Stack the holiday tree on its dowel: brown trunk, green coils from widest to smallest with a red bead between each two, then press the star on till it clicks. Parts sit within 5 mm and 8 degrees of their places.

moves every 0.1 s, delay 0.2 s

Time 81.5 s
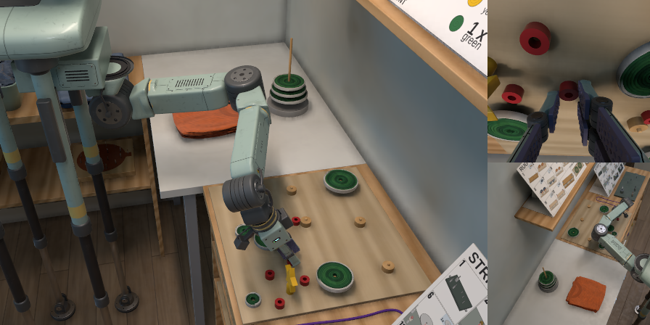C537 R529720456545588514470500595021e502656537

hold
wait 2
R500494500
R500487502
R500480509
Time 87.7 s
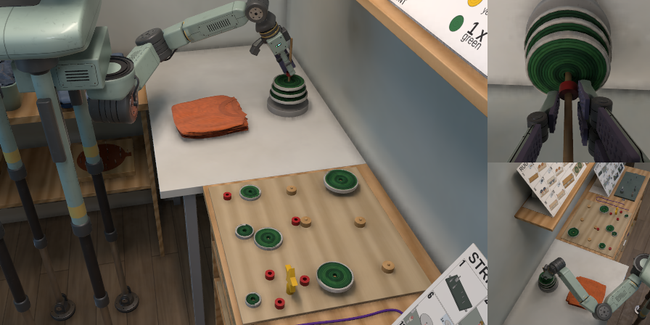C537 R539691638545588513474500596021e429672639

R500505500500500499514
hold
hold
hold
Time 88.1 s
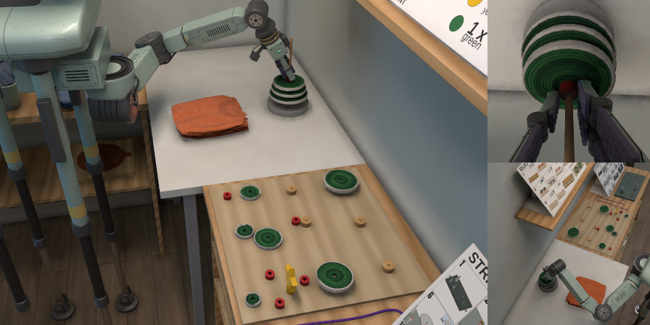C537 R540696637545588513474500596021e428675639

hold
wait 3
R494497499
R487493497
R479489495e484499502
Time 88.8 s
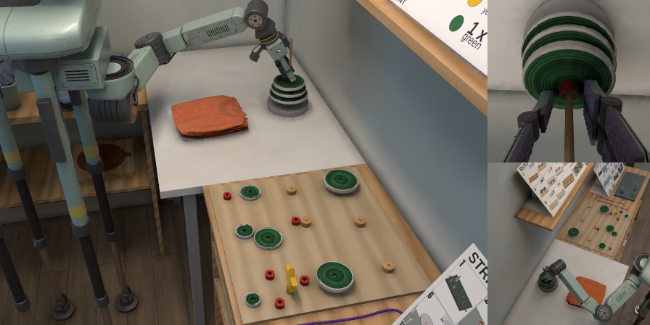C537 R539696637546588513474500596035e428675639

R476487491500500500540e484500501
R481489481499500501540
R490493469499500501540
R502500457500500501540
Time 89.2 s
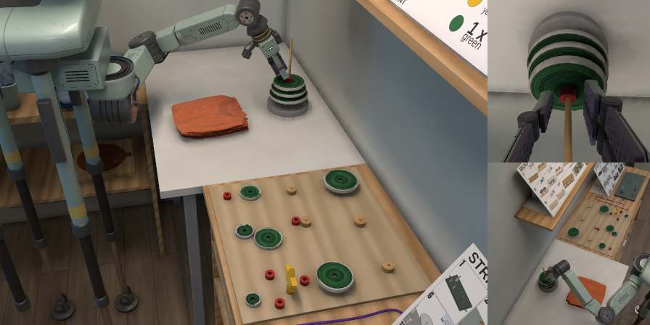C537 R532692635546588513473500596036e422675639

R510501450500500500540
R514503449500500500540
R516505450499500501540
R518506449499500501535e536497493
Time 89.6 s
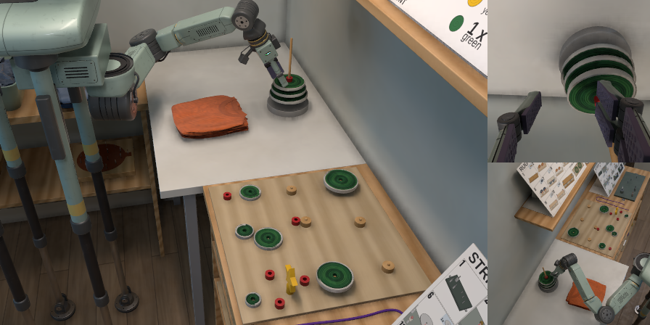C537 R531691622545588513473500596062e425673639

R518506449
R518507450500499500500
R519507450
R519509451
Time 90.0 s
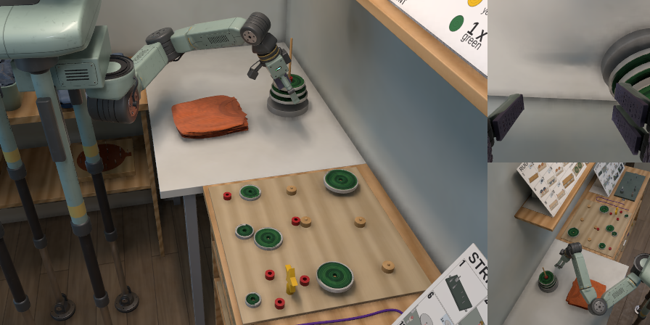C537 R538693598545589513473500596102e440670636

R520509451e543498479
R520509452
R520509452499499500500
R520510451
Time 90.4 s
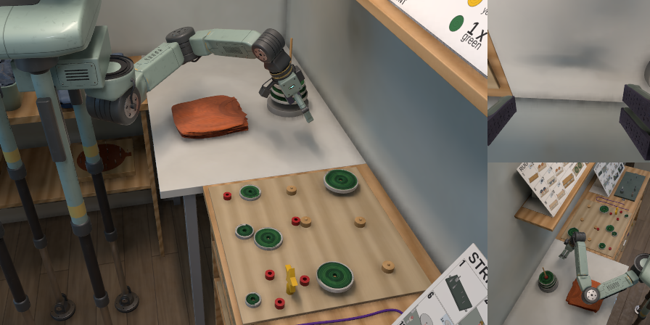C537 R546696577544589513472500596110e457667629

R520511452
R521513451500500500500e538503467
R520513452
R520515452
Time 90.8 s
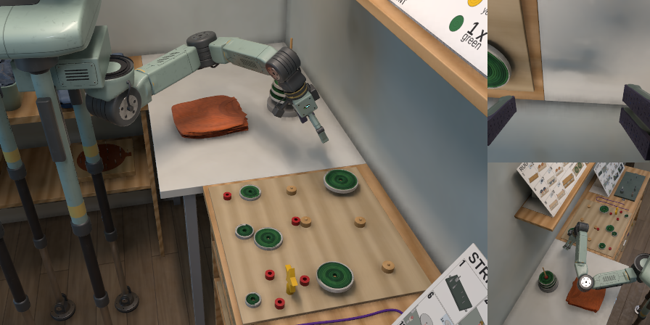C537 R555701557544589513471500596110e473666618

R520515454
R518516460
R514515469
R510512478
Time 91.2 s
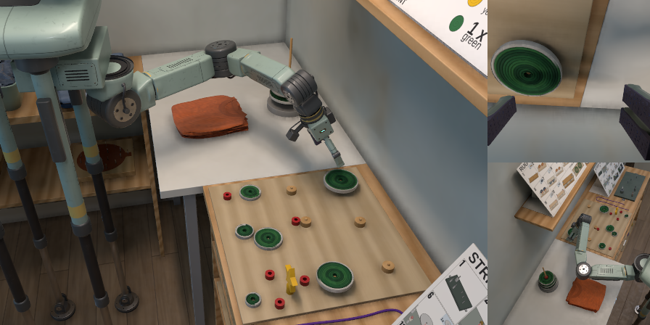C537 R562706539543589514470500595110e487667603

R506509486
R503505493
hold
hold
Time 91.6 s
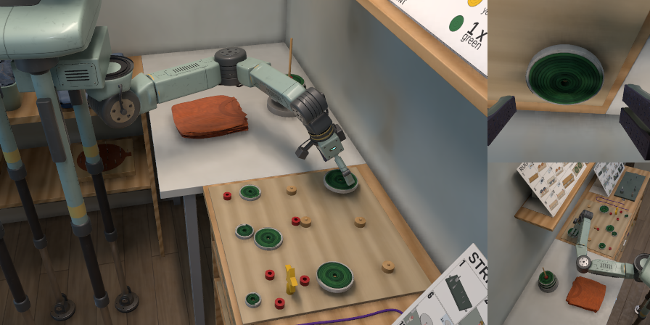C537 R567712527543589514470500596110e493668594

hold
R499507500e501507499
R499514500
R499516500
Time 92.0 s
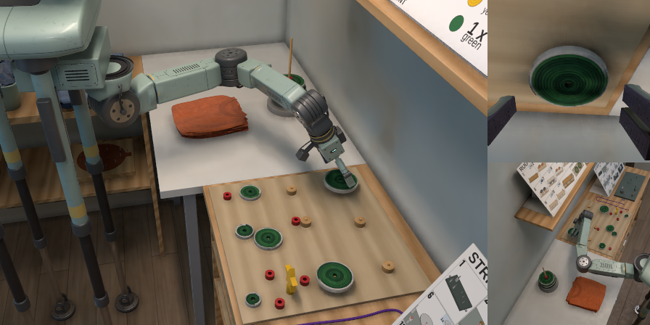C537 R568713526544589513471500596110e493669594

R499514500
R500509500
R500506500
R500503500
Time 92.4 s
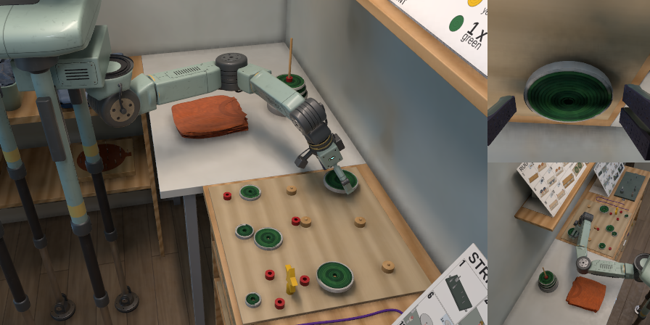C537 R567719526544589513471500596110e493672594

hold
hold
R500500500500500500474
hold
hold
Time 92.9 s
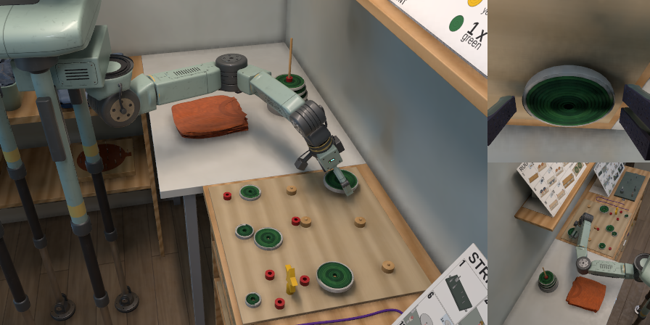C537 R567720526544589513471500596110e493673594

hold
hold
hold
hold
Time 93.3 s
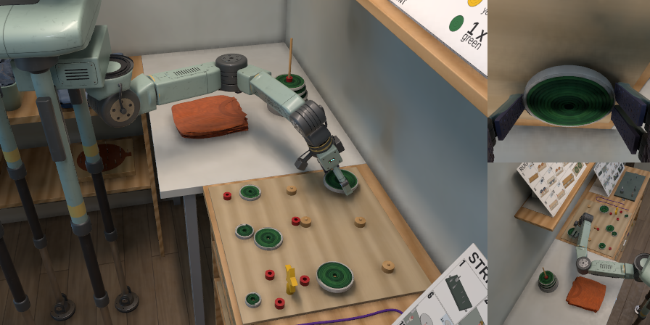C537 R567720526544589513471500596095e493673594

hold
hold
hold
R500493500
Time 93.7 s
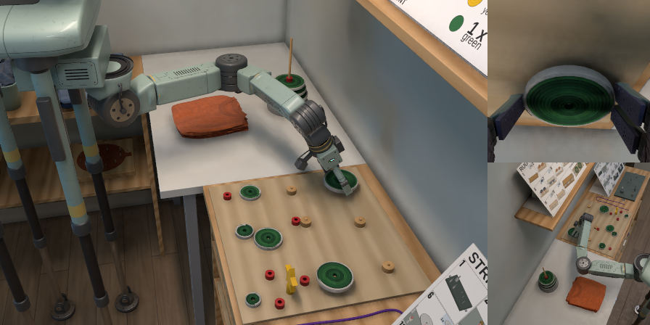C537 R567720526544589513471500596094e493673594

R500484500
R500474501
R499468504
R495459511e495484507
R492454518
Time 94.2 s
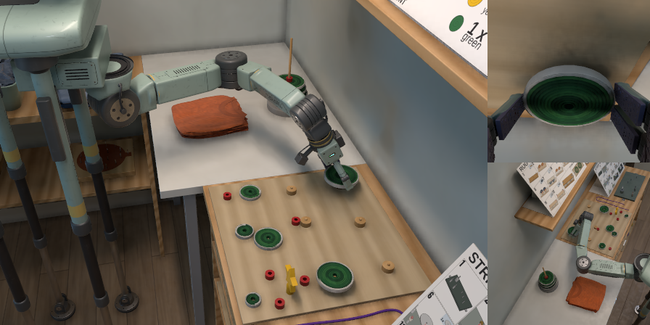C537 R567716526544589513471500596094e493670594

R490453527
R488457532
R486462537
R485465540
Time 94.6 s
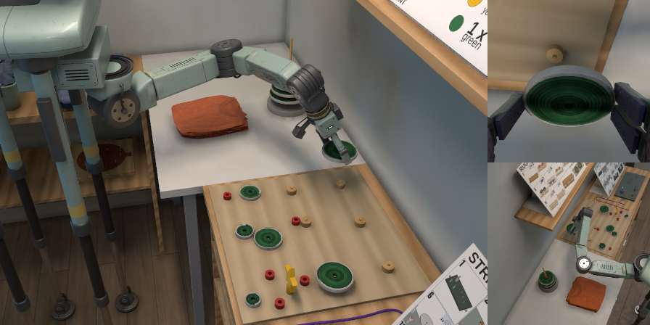C537 R564696533544589513471500596094e489662599

R484469542500501501500e472483527
R484472544e467479528
R484475545
R484476547
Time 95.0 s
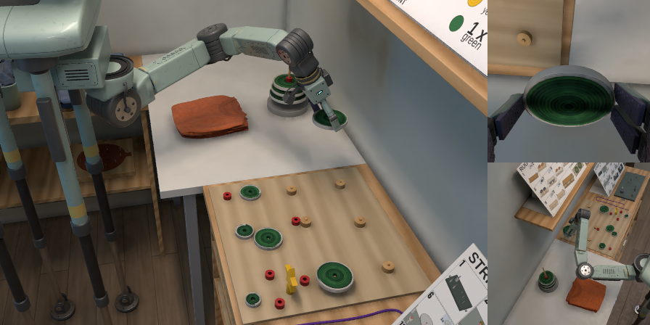C537 R558681550544589513471500596094e479655610

R483479547
R484480548500501500500
R484482549
R484484550e465495518
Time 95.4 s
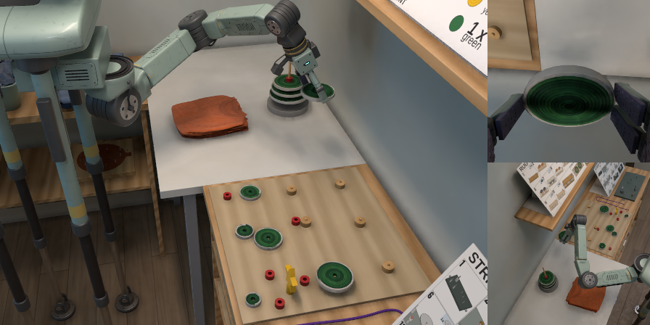C537 R551671569544589513472500596094e465650621

R484485550e464490515
R485486552501500500500e464493514
R486488552e470500512
R486490553
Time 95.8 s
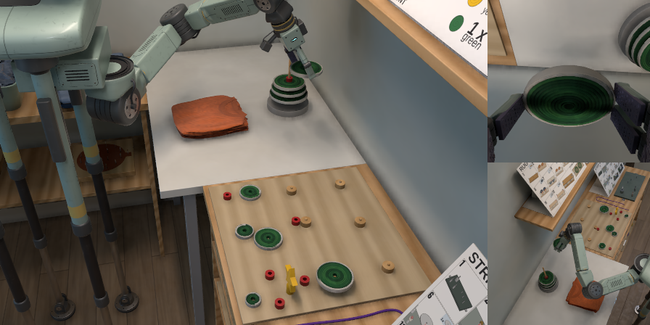C537 R546665587544589512473501596094e451648629

R488491552
R489493552
R492495551
R495498548
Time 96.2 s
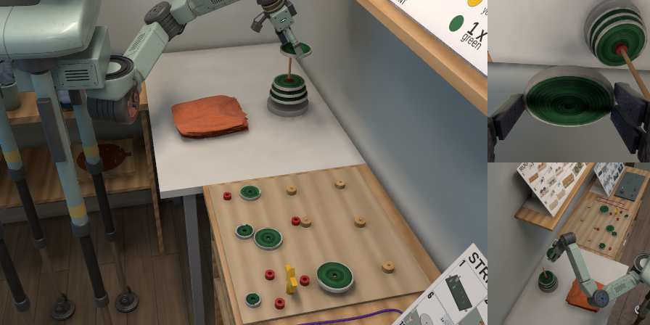C537 R540660609544589512473500596094e439649633

R500501540
R503503531
R505503520
R505503512
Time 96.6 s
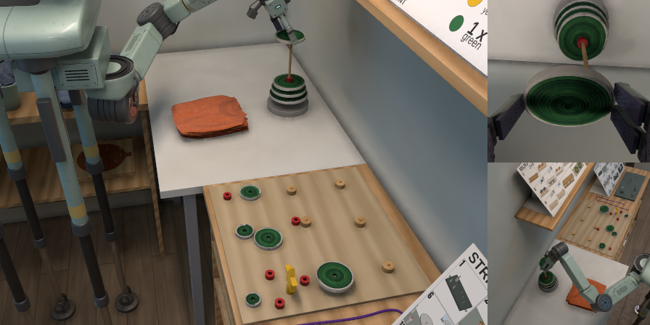C537 R537658631544589512473500596094e434651635

R504502506
hold
hold
hold
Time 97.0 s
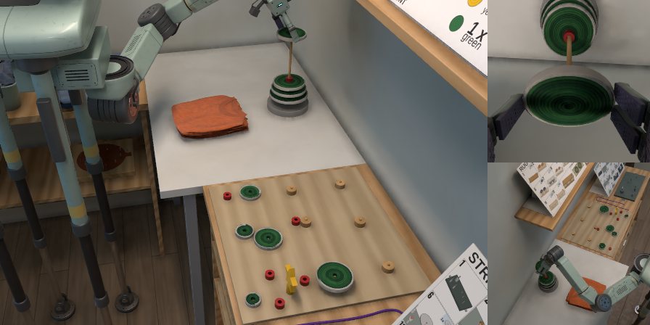C537 R539660637544589512473500596094e434651635

R499502499500501500500
R500504499
R500507500
R500510500
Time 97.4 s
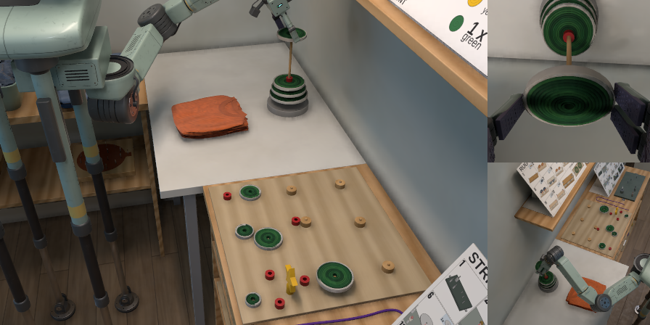C537 R539660637544589512473500596094e434652635

R500514500
R500518500
R500526500
R500533500e496521504
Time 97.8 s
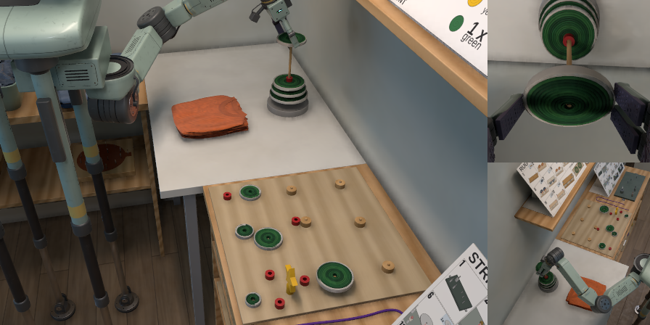C537 R539665637544589512474500597094e433654636

R500543500e493528505
R500548500e491529505
R499544500e492526503
R499537500
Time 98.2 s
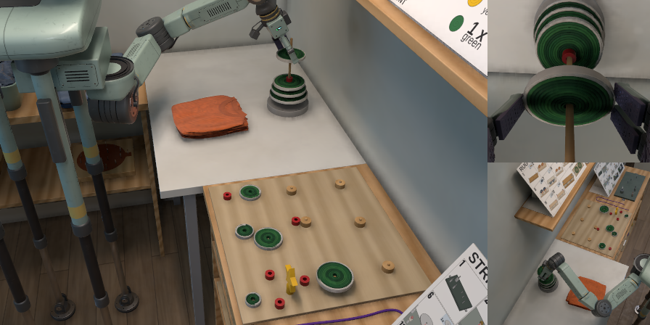C537 R539680637544589512474500596094e431663638

R500528500
R500518500
R499511500
R500506500500500500514
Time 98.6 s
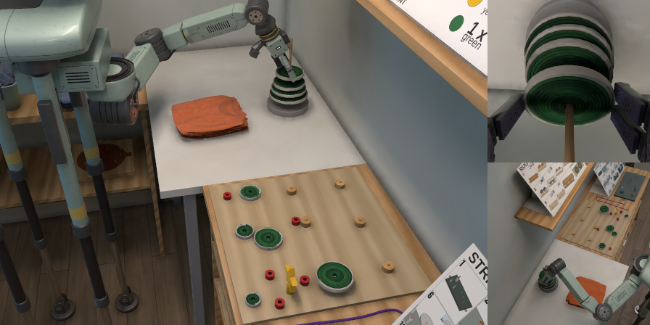C537 R539694637544589512474500597094e428672639

R500502500
hold
R500500500
hold
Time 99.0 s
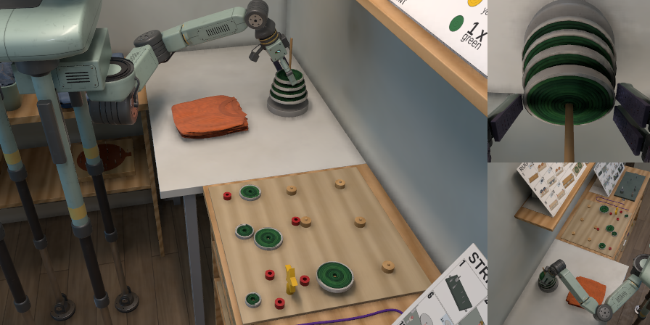C537 R539697637544589512474500596103e427674639

hold
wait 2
R494497498
R487493496
R479489495
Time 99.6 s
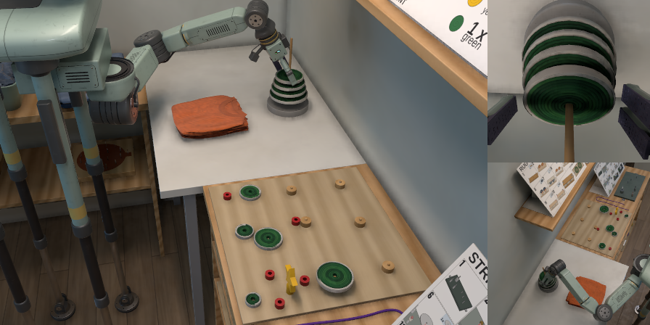C537 R539697637544589512474500597109e427674639

R475487492
R477489481
R482492469
R487495456
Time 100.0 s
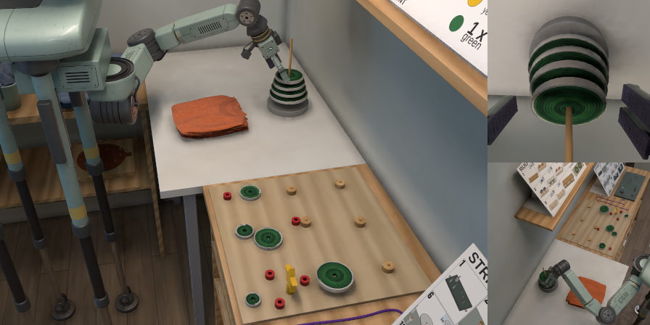C537 R531693635544589512474500596109e421672640

R490496448499500501460
R492498445499500501460e513495499
R494499445500500501460
R495500445500500500460
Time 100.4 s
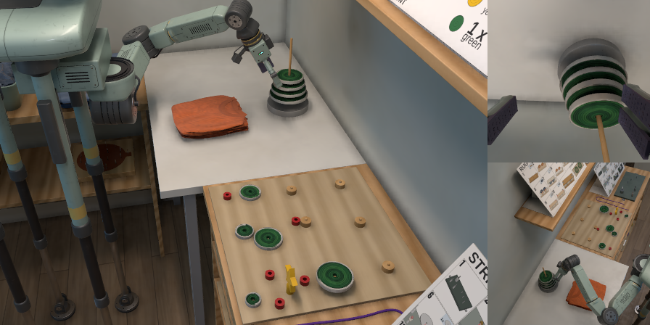C537 R525690621544589512474500596109e419670640

R495500443499500500460
R496501444499500501460
R497501445499500501460
R497502445500500500464e537487490
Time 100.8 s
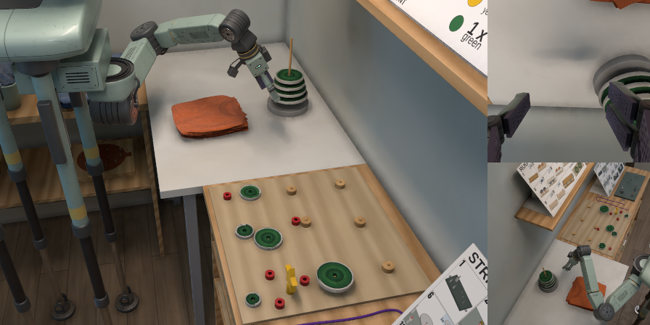C537 R522690595544589513473500596081e427666639

R496502444
R497502444
R497502444
R497503444
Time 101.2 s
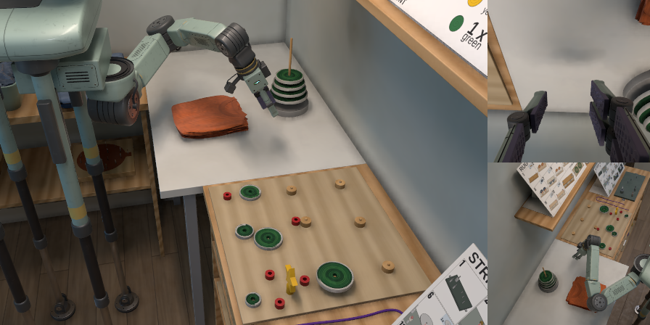C537 R521690572544589513473499596044e442660634

R497503444499500500500
R498504445e545486467
R498504445e545487462
R498504445e543488459
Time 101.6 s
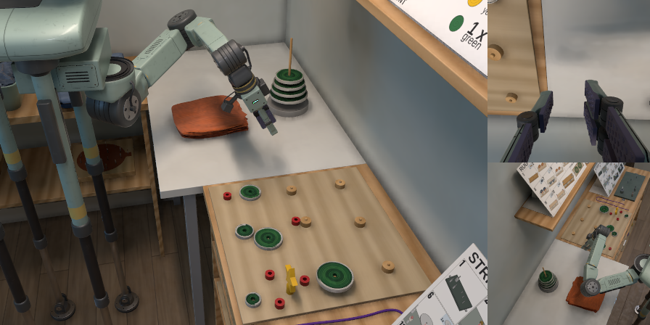C537 R519692549544589513472500596036e460651624

R497504444500499500500e542487453
R498506446
R498506444499500500500
R498506446
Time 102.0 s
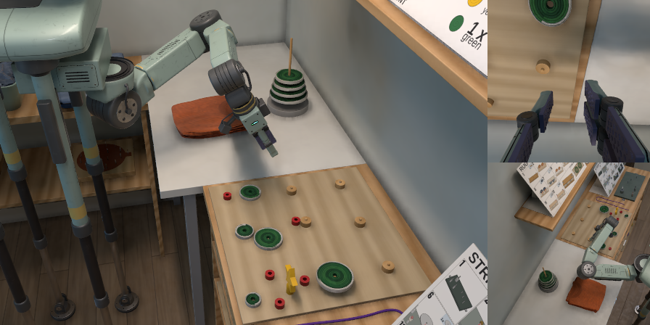C537 R518693526544589514471499596036e479646607

R498506446
R498507446
R498508444500500500500
R499509446e517505445
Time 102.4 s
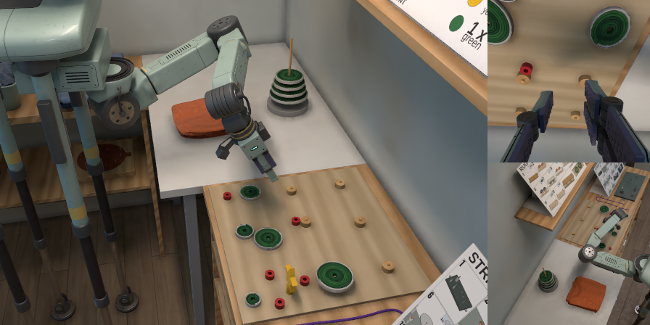C537 R517696503543589514471500596036e492642585

R499510446499500500500
R499512445
R498513446
R498515446
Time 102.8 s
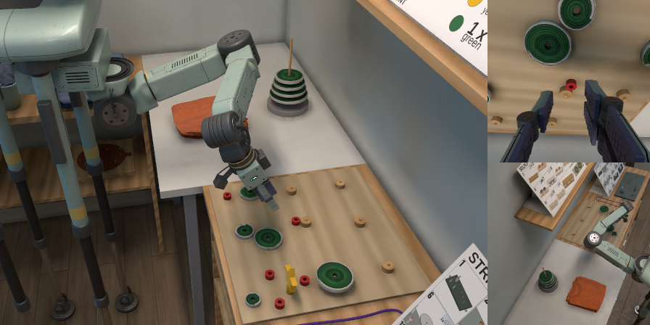C537 R517700479543589514470499595036e499643561

R499517448
R500517456
R500517465
R500513476
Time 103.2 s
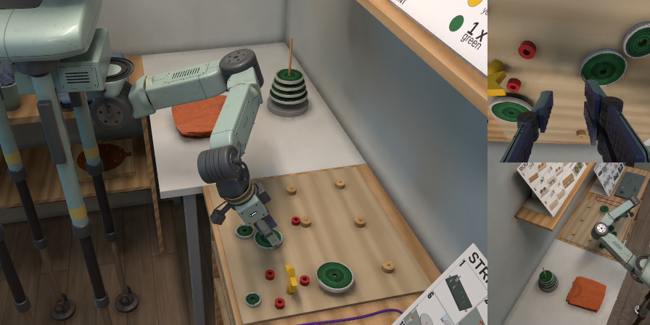C537 R516706457543589514470499595036e500646538

R500510484
R500506492
R501502498
hold
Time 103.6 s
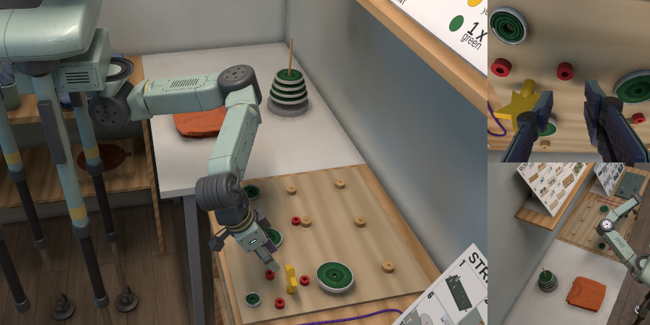C537 R515712446543589514470499595036e499650527

hold
R500507500
R500514500
R500517500
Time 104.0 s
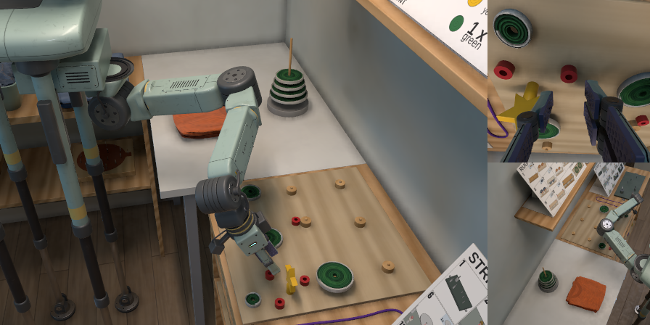C537 R516712445543589513471500596036e499651527

R500514500
R500510500
R500506500
hold
